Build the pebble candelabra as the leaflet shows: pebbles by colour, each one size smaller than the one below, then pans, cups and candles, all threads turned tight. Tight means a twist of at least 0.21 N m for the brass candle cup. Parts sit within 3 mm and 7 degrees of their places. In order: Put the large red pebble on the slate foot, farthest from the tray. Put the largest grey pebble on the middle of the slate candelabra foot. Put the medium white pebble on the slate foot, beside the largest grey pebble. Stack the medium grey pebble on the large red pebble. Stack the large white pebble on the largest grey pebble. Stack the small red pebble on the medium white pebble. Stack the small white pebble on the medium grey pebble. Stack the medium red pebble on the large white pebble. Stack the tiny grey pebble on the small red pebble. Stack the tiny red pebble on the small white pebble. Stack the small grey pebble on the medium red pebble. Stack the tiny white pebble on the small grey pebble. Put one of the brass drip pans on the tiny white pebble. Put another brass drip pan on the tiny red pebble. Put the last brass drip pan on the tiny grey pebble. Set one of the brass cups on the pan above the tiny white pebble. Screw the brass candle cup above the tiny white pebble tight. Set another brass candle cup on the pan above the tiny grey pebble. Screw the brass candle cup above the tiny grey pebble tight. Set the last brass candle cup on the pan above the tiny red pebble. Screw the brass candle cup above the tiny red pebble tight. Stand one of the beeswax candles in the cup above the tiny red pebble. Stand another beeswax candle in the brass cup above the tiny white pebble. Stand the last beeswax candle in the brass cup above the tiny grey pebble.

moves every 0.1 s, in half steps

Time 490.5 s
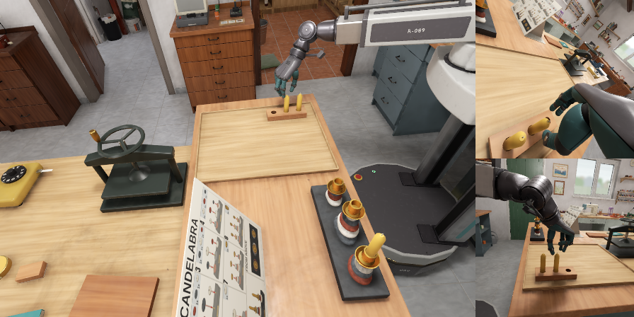C546 R534652482500600501419500441037t515521622i523573623m506573623r491532578l482532570e577599492

R500554500
R500546502
R500532500
R500518500
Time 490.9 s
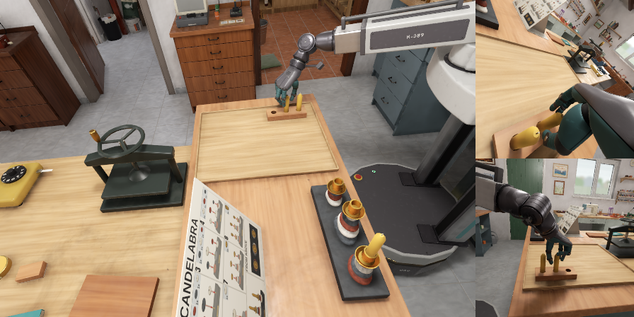C546 R534662482500600500419500441037t515521622i523573623m506573623r491532578l482532570e577607492

R498508502
hold
hold
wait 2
Rt500503500i500495500m500497500
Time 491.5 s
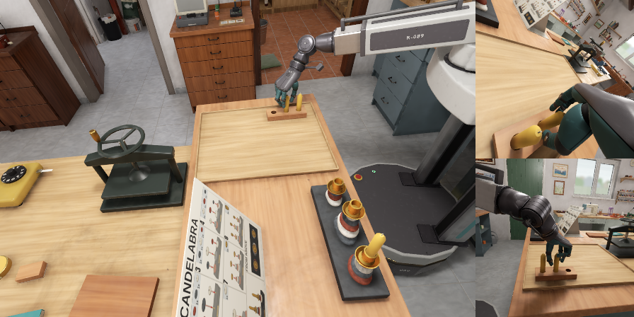C546 R534663482500600500419500441037t515521622i523573623m506573623r491532578l482532570e577608492

Rt500506501i500492500m500493500
Rt500509500i500489499m500490500
Rt500511500i500493499m500489500
Rt500510500i500495500m500495500
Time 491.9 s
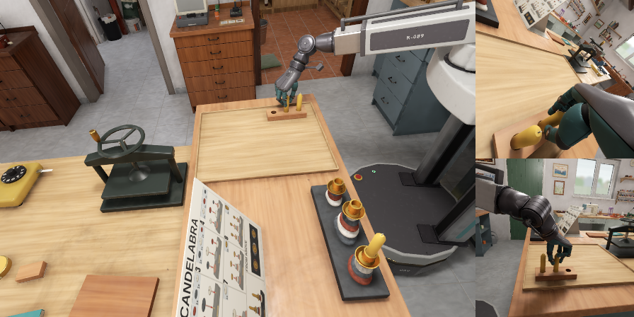C546 R534663482500600500419500441016t515531622i523562622m506563623r491532578l482532570e577608492

Rt500503500m500495500
Rt500497500i500498500m500500499
Rt500502499i500501500m500498499
Rt502516495i499496499m500493497r500499497l501500499
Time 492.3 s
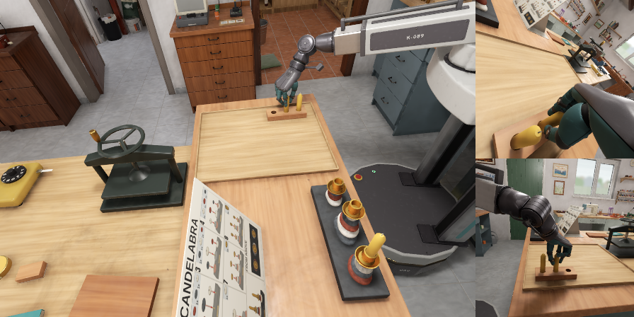C546 R534663482500600500419500441016t515531622i524561623m506562623r491532578l482532570e577607492

Rt503528489i498490497m500487495r500499496l501499496
Rt504532484i498484495m499483492r500499496l502499496
Rm499482491r500499496l502499496
R500488500t503530485r500499496l502500496
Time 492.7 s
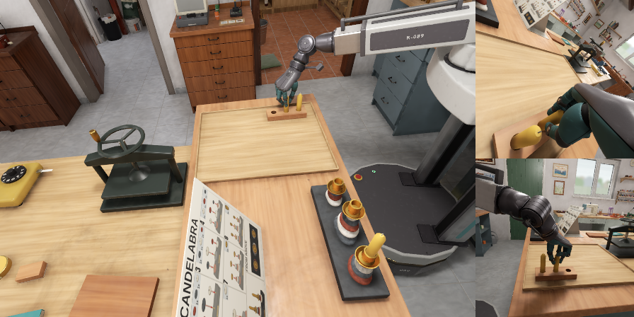C546 R534663482500600500419500441011t516535622i525560622m506562623r492530574l483531565e577608492

R500466500t503529485r500499496l501499496
R497450484498502500500t503528486m499482492r500499496l501499496
R494444454498506500500t502527487i497487496m498483492r500499496l500499496
R496452426500508500500t502526488m498484493r500499496
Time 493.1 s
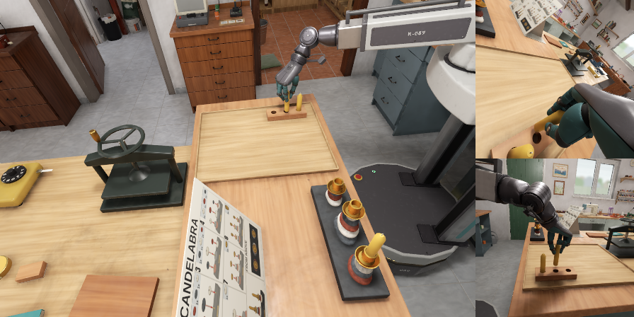C546 R534654478500600500418500443012t516535622i525560622m507562623r492529570l484530560e577600488

R495464406500510500500t502524489i497488497r500499496l500500498
R493474398500512500500t502523489m500485493r500500496
R493476398498512500500t501522490i497490497m500486494r500500496l501501499
R493476398498512500500t501519492i498492498m500488495l500501499
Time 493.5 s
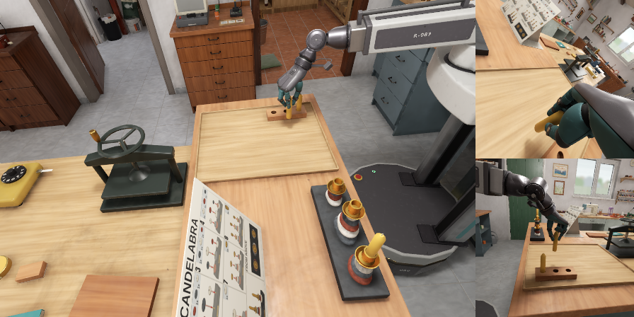C546 R533647454500600500413500451012t515534622i524560622m505562623r492529566l483531557e579594470

R493476398498512500500t501517493i498494498m501490496r500500497
R495476396498510500500t501516494r500500497
R497476396498510500500m500490496
R497476398500512502500
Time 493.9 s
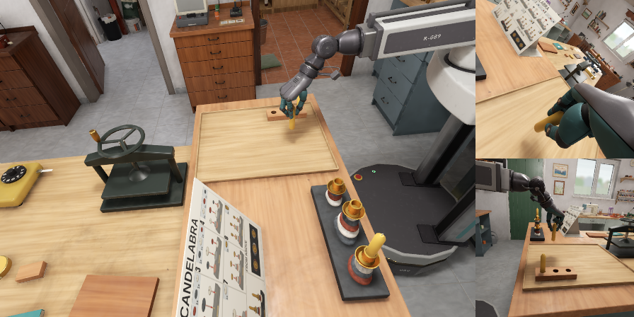C546 R532641432501600500409501458012t515533622i523560622m506562623r492528564l483531556e580590450

R501476398500512502500t501518493
R503474396498512500500t501519492m500489495
R505474398498512500500i499493498
R509476400498512500500t502520492m500488495
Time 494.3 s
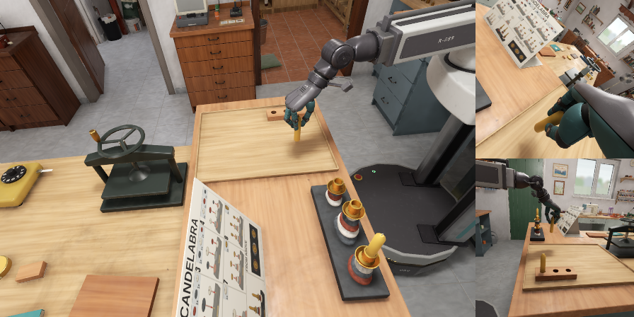C546 R533636409500600501406500467012t515534622i524560622m507562623r492528564l483531556e582586430

R513476399498512500500i499492498m499488495
R515474401498512500500t502522491i498490497m499486494
R517474401498512500500t502525489i498489497m499485493
R521474401498512500500t502523490i498490497
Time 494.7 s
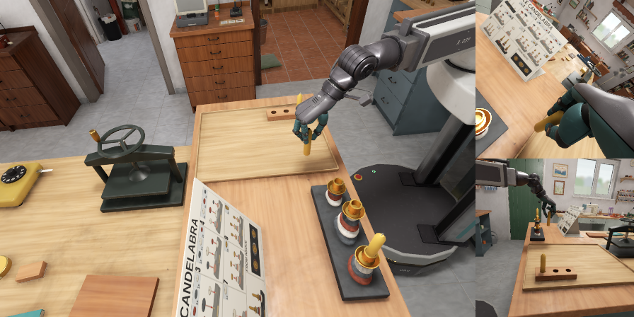C546 R537631387500600500403500476012t515534622i524560622m506562623r492528564l483531556e585582411

R523474403498512500500m499486494
R525476403500512500500t502521491i498492497m499487494
R527476403500512500500t502520492i498492498
R527474401498510500500t502524489i498489497m499485493
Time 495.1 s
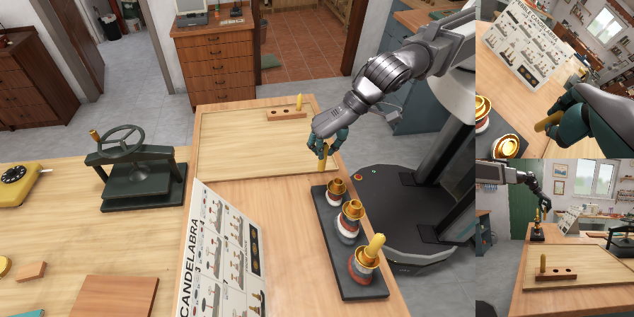C546 R543625366500600500401500485012t516534622i524560622m506562623r492528564l483531556e589577391

R527474403498510500500t503527487i497487496m499483492
R527476407500512498500t502527488m500484493
R527476409500512498500t502524490i498490497m501486494
R522480425498510500500t502523490
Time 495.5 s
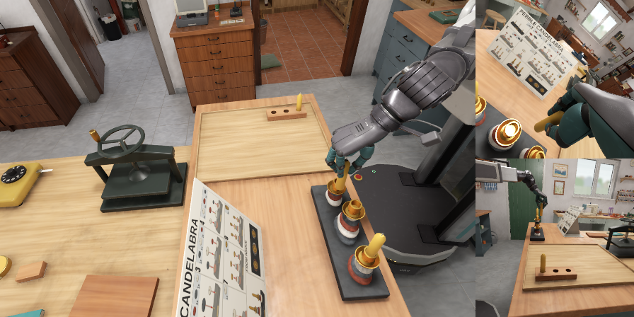C546 R548621348500600501400500493012t515534622i523560622m506562623r492528564l483531556e593573371

R515484445498506500500
R508494468t501522491m499486494
R503502488t501521491i498491497m499487494
R500506500
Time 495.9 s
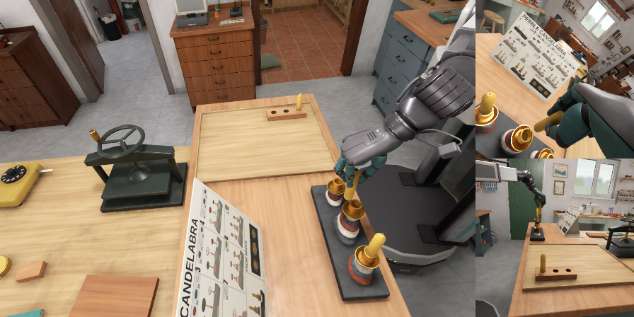C546 R551620340500600500400500496012t515534622i524560622m506562623r492528564l483531556e595571363

hold
Rt502523490i498490497m499485493
R498500502500502500500t502525489i498488497m499484493
Rt502526488m499484492
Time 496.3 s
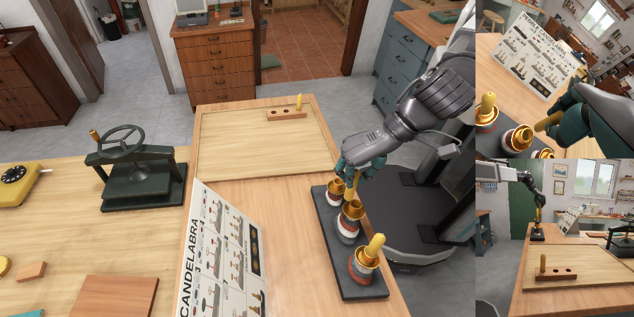C546 R551620340500600500400500496012t515534622i524560622m506562623r492528564l483531556e595572363

Ri497488496
Rt502523490i497491497m499486493
Rt501520492i498492498m500488495
Rt501521491i498491497m500487494
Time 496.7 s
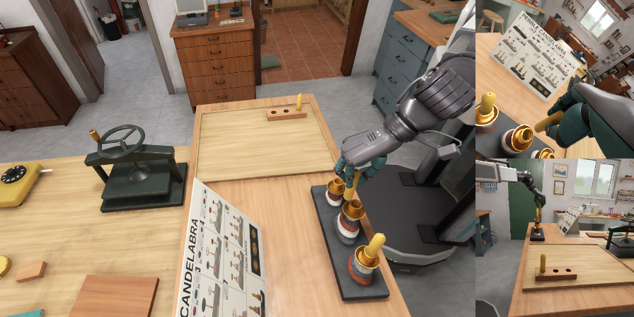C546 R551620340500600500400500496012t515534622i524560622m505562623r492528564l483531556e595572363

Rt502524489i498488496m500485493
Rt501523490i498489497m500486493
Rt502524490m500485493
Rt502526488i498488496m500484492
